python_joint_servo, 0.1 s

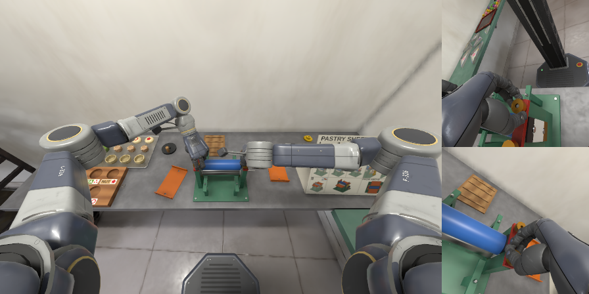R joints 34 88 -103 113 45 -79 94, 474 -99 1018, 0 0 -100, 99 -13 0, 0, tips 30 52 116, 24 57 124, 5 63 122, -10 43 56, -22 42 51. L joints 24 85 -95 61 123 -96 -110, 474 103 1018, 0 -1 -100, 84 55 -1, 17, tips 19 -32 124, 25 -66 125, 5 -62 125, -10 -43 56, -22 -42 51. Torso joints 669. Base. Head 0 48. Camera 118 1 1528, 66 0 -75, 0 -100 0
right.servo_j([0.596, 1.528, -1.795, 1.965, 0.778, -1.383, 1.643])
right.gripper.move(0.000)
right.move_thumb(0.030, 0.052, 0.116)
right.move_index(0.024, 0.057, 0.124)
right.move_middle(0.005, 0.063, 0.122)
right.move_ring(-0.010, 0.043, 0.056)
right.move_little(-0.022, 0.042, 0.051)
left.servo_j([0.416, 1.476, -1.654, 1.057, 2.138, -1.673, -1.919])
left.gripper.move(0.017)
left.move_thumb(0.019, -0.032, 0.124)
left.move_index(0.025, -0.066, 0.125)
left.move_middle(0.005, -0.062, 0.125)
left.move_ring(-0.010, -0.043, 0.056)
left.move_little(-0.022, -0.042, 0.051)
torso.move(0.669)
base.move(0.000, 0.000, 0.000)
head.move(0.002, 0.839)

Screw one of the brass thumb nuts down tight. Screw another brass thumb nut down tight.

right.servo_j([0.601, 1.531, -1.795, 1.978, 0.782, -1.396, 1.648])
right.move_thumb(0.020, 0.064, 0.110)
right.move_index(0.021, 0.042, 0.118)
right.move_middle(0.005, 0.055, 0.119)
right.move_ring(-0.011, 0.043, 0.056)
right.move_little(-0.022, 0.042, 0.050)
left.servo_j([0.410, 1.480, -1.655, 1.062, 2.127, -1.689, -1.947])
left.gripper.move(0.002)
left.move_thumb(0.007, -0.063, 0.109)
left.move_index(0.021, -0.048, 0.119)
left.move_middle(0.005, -0.049, 0.119)
left.move_ring(-0.010, -0.043, 0.055)
left.move_little(-0.021, -0.041, 0.051)
